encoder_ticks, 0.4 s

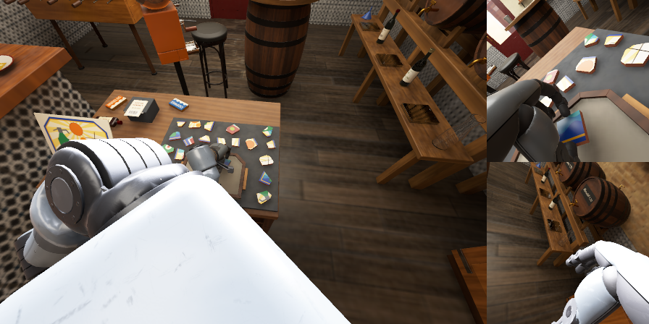R joints 70 78 -31 97 -101 92 -147, 560 -232 1346, 0 0 -100, 100 0 0, 96, tips 17 -13 122, 29 106 123, 6 107 125, -18 107 121. L joints -47 28 -4 129 -10 -52 55, 309 403 877, 3 2 -100, -83 -56 -3, 22, tips 16 -20 108, 26 -72 109, 6 -45 64, -13 -42 57. Torso joints 773. Base. Head 47 57. Camera 97 51 1514, 37 39 -84, 73 -68 0
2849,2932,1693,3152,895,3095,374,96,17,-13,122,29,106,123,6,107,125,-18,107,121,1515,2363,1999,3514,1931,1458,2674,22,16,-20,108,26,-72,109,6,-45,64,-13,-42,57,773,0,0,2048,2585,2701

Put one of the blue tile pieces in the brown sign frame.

2850,2930,1691,3152,894,3095,375,96,17,-13,122,29,106,124,6,107,125,-18,107,121,1347,2202,1943,3564,1718,1472,2819,7,17,-27,106,25,-65,107,6,-45,64,-13,-41,57,772,0,0,2048,2584,2701
